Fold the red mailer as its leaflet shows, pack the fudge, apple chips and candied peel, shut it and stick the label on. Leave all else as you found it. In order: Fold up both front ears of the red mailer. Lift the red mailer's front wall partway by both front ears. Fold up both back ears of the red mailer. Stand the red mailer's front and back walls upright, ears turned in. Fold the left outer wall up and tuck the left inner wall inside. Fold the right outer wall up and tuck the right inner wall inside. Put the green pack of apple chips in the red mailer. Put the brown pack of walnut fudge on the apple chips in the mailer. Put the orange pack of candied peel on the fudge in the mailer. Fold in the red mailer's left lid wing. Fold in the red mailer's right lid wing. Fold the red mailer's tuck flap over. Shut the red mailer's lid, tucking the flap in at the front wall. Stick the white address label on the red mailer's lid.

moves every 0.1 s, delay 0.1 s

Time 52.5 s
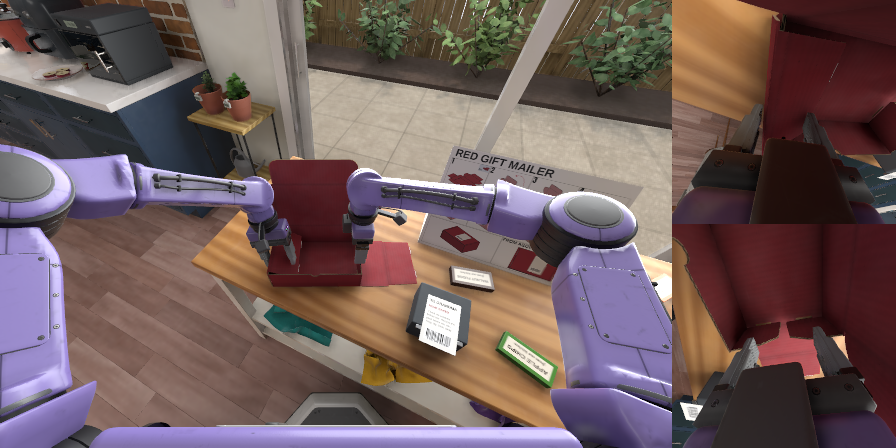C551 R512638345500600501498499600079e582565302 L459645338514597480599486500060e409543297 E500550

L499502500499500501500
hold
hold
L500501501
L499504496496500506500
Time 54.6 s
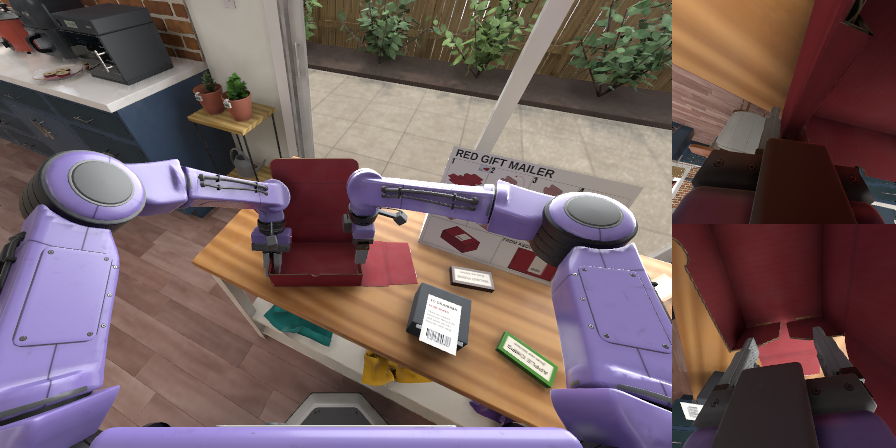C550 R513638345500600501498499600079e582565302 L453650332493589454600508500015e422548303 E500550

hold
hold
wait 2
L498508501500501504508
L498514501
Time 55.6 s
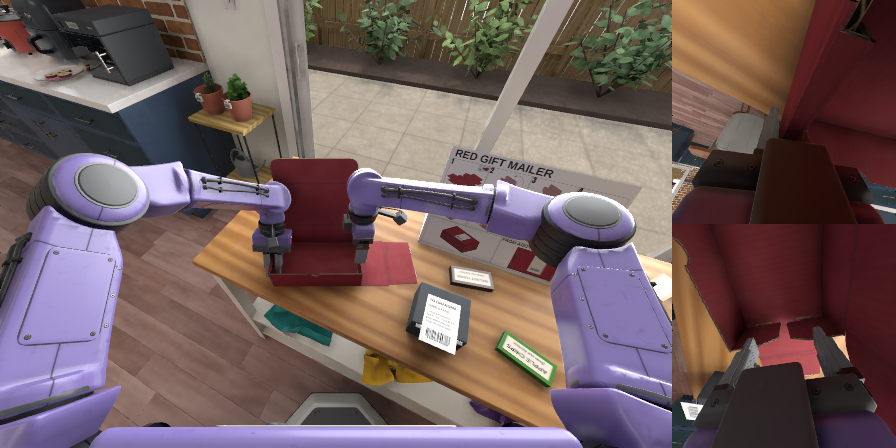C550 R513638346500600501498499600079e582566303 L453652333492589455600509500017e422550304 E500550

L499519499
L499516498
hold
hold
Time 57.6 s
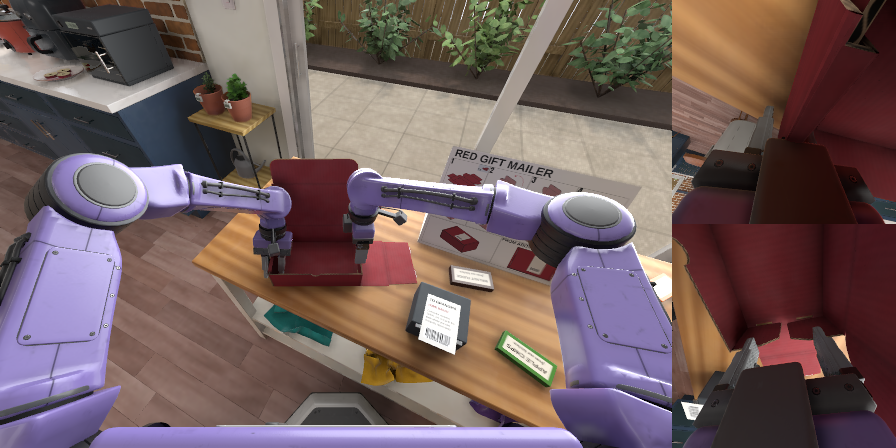C550 R513638345500600500500500600091e582565303 L453654334492592461600510501030e421550304 E500550

R541479487501542499500
R547488489501544499500 L501501495
R552498492501544500460e537488476 L500503496495500499470
R554507497500545500460e534495477
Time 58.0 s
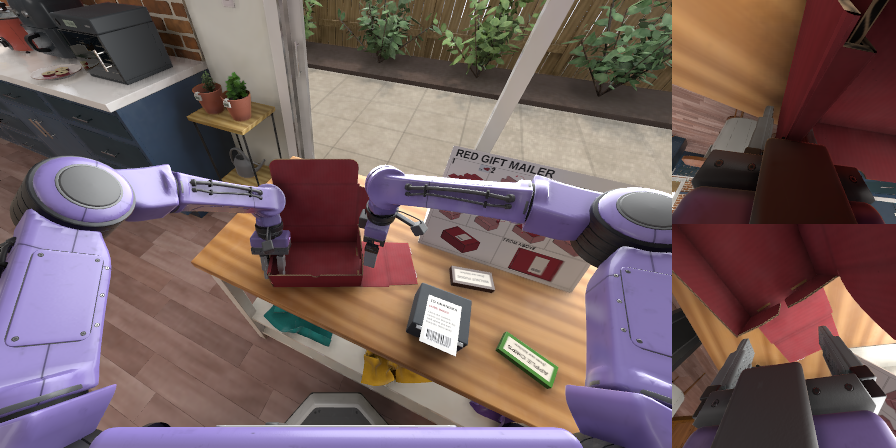C551 R522633340501600501535499594094e593558296 L454653331499590457600501500030e418550302 E500550

R553513502500544500460e530501479 L500504497
R552518506500544499460e525505482
R550522510500544499460
R550527512501544499486
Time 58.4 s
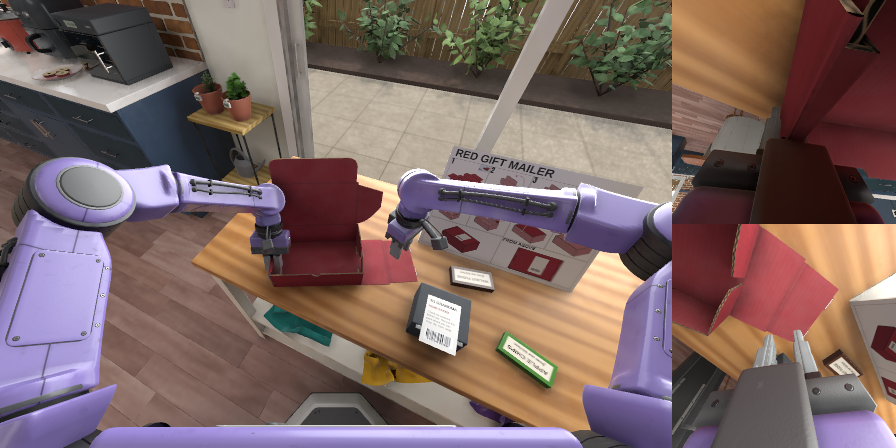C551 R541635340501600501579499562014e603558289 L454653331500590456600500500013e417551302 E500550

R547532513501542499500
R538543511501535499500e506514497
R527551509500526499500e501520502
R516543505500515499500
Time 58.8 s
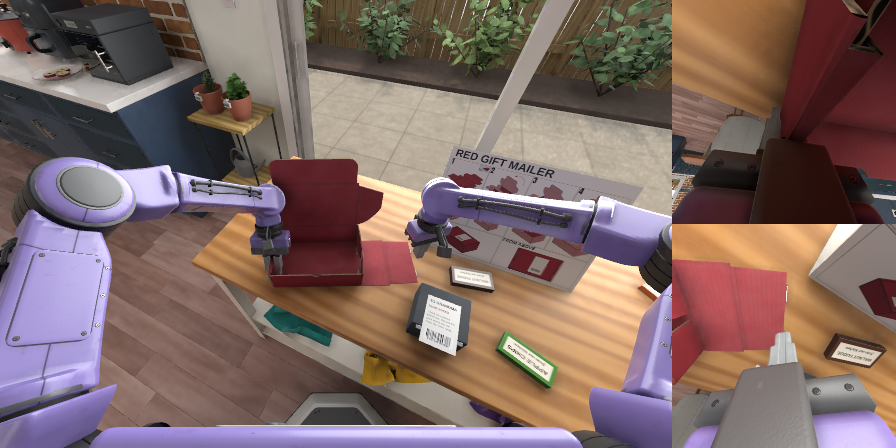C551 R556645343502600500598497520000e607560286 L454653331500590456600500500013e417551302 E500550

R507527503
hold
hold
hold
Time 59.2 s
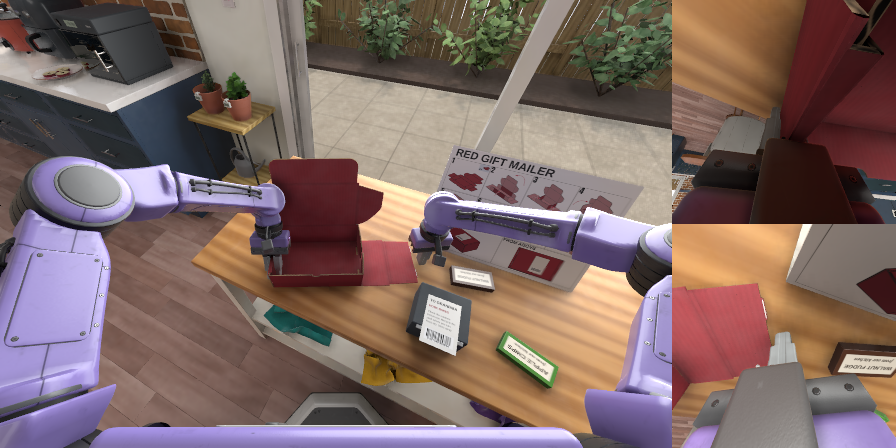C551 R560655344503600500600497507000e607564287 L454652331500590456600500500013e417550302 E500550

hold
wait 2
R500501502
hold
hold
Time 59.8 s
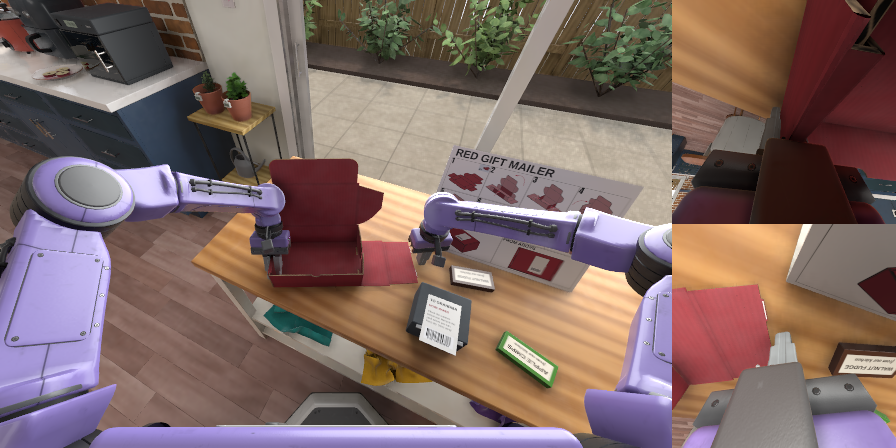C550 R560655345503600500600497507000e607564287 L454652331500590456600500500013e417550302 E500550

R499501502
hold
hold
hold
R498506502
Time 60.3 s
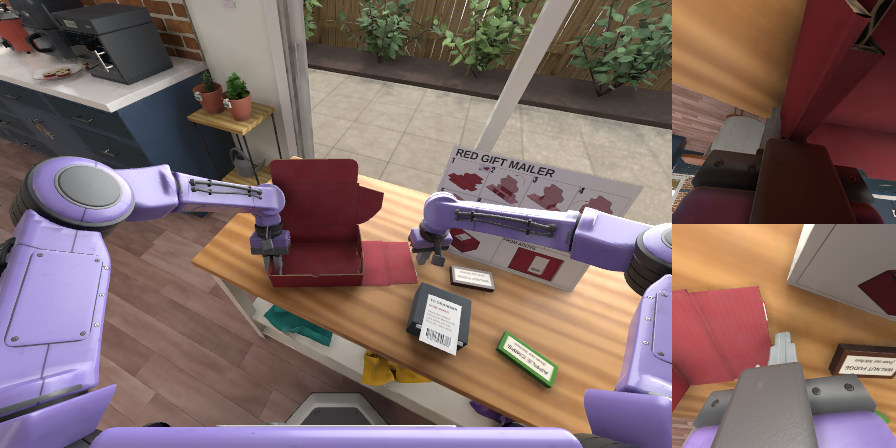C551 R560655345503600500600497507000e607564287 L454652331500590456600500500013e417550302 E500550

R496509503500499500500
R493509503
R490506502
R491502501
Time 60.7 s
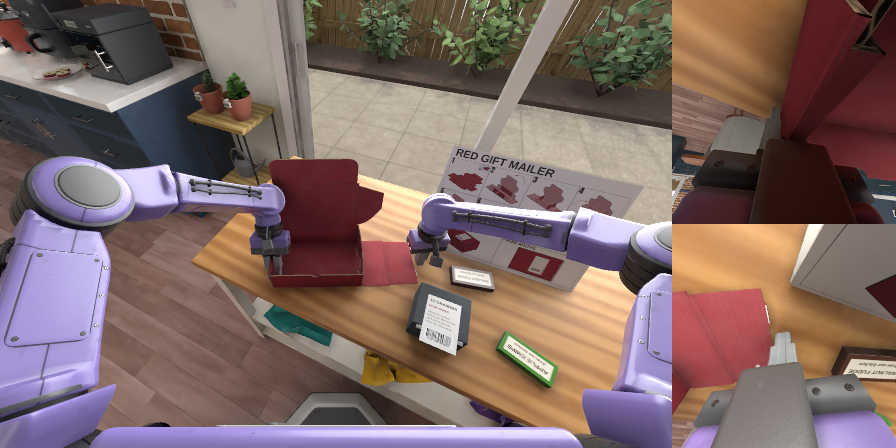C551 R559657345503600500600497508000e606565288 L454652331500590456600500500013e417550302 E500550

R493501501
hold
hold
R497497501507502502500
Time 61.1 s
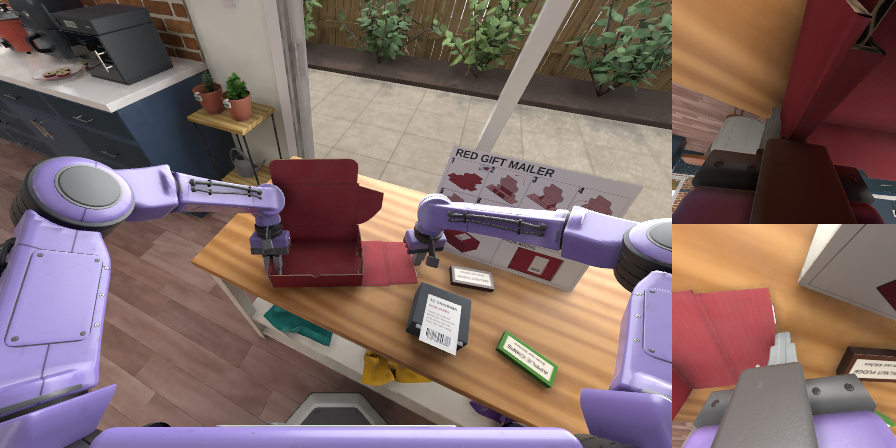C550 R557657345504600500600496508000e604565289 L454652331500590456600500500013e417550302 E500550

R496492501514505504500
R494485501519508512500e531500470
R491479500518510521500
R486475499512508531500
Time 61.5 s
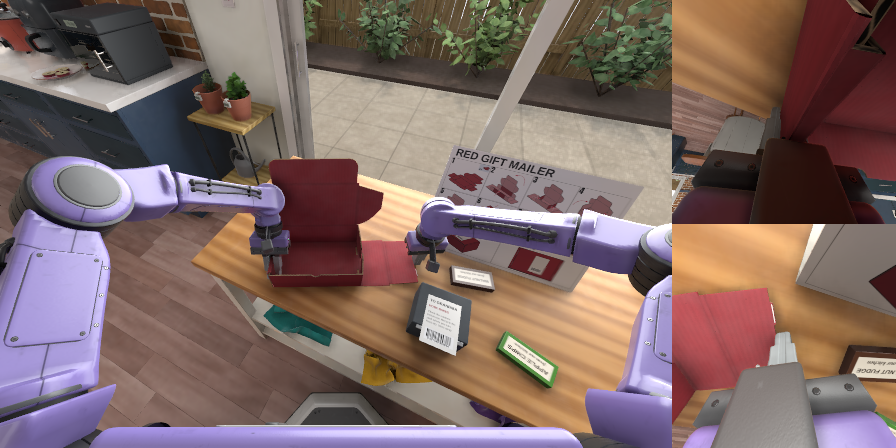C551 R556655345501599511600499504000e608564285 L454652331500590456600500500013e417550302 E500550

R481473500506505539500
R473474500501500543500
R468476500497497545500
R464482501492493545500e505526491
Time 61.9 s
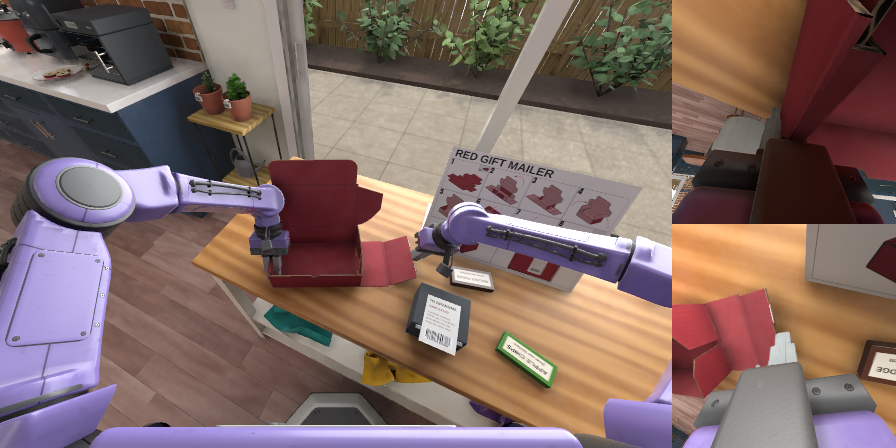C550 R552648345468592522594533498000e619567272 L453653331500590456600500500013e417551302 E500550

R468488503489490542500e497531503
R473496503488488536500e489531514
R477501503490488527500
R479500502493491514500
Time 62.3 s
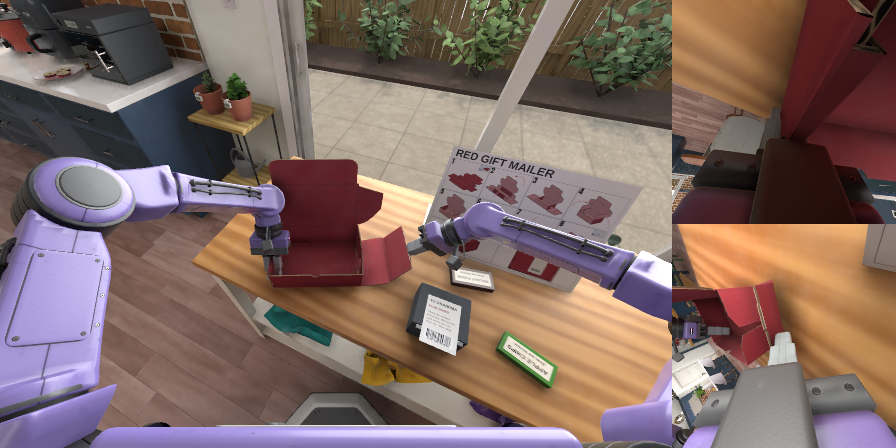C550 R542643345429570508571571500000e619575272 L454653331500590456600500501013e417551302 E500550

R481496501497495502540
R485496501499498495540
R488499501500500493540
R484497501500500494540
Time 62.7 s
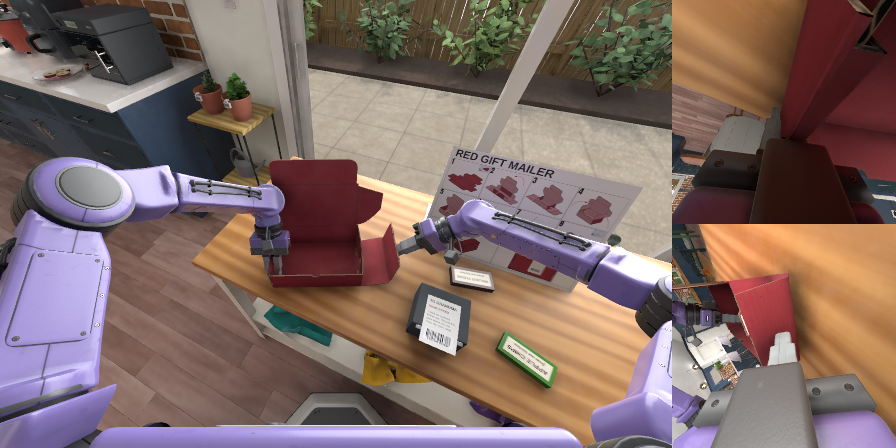C550 R537643345422563499563578501000e616578276 L454653331500590456600500501013e417551302 E500550

R476492501499500495540
R467489500500500496540
R462489500500500495538
R461493500500500490500
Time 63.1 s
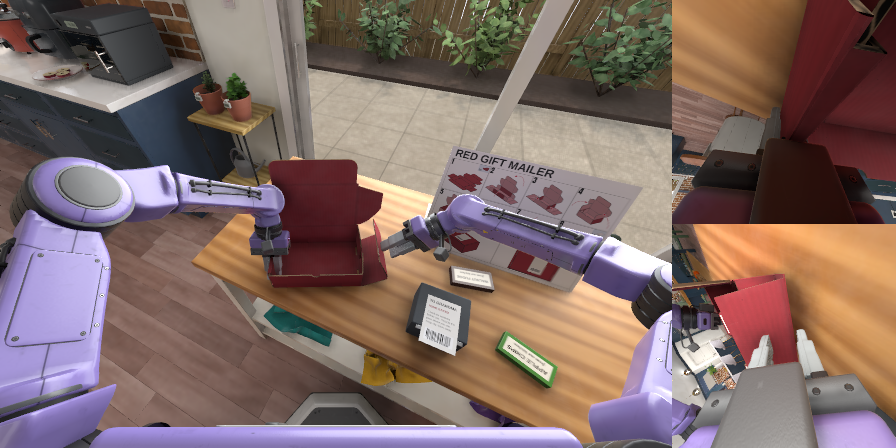C551 R531640345426567499567574501040e614575279 L454653331500590456600500501013e417551302 E500550

R460496500500500484500e474477527
R456500500500500476500e461469535
R454503500501500472500
R465504501501500477500
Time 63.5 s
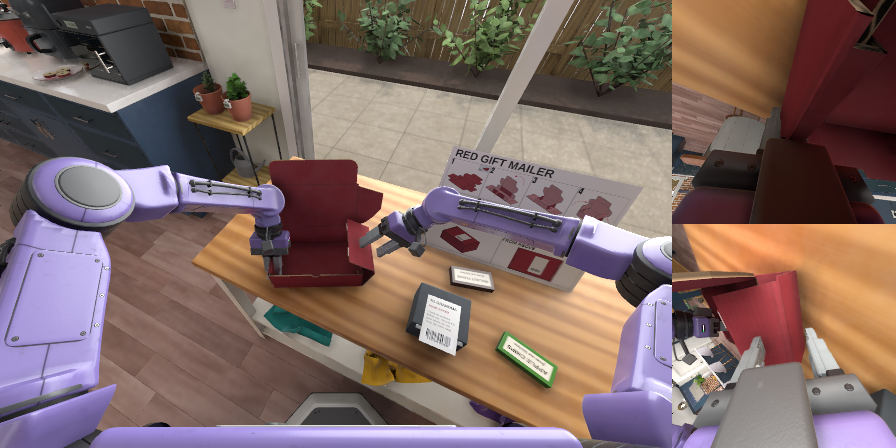C550 R518638344436577499577564501060e607569287 L454653331500590456600500501013e417551302 E500550

R480503501
hold
R499502502500500498500
hold
